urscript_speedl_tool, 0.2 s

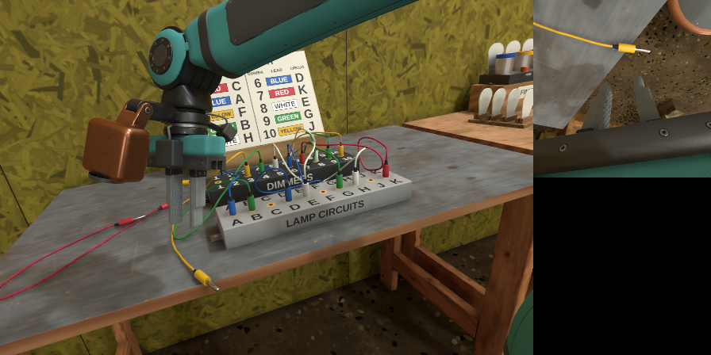R -145 201 386, -13 95 -29, 91 0 -41, 28. Camera 312, -4 36 93, 99 11 0

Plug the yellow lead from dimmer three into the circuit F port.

speedl(in_tool([0.008, 0.005, 0.041, -0.46, -0.03, -1.27]), a=5)
rq_move(191)
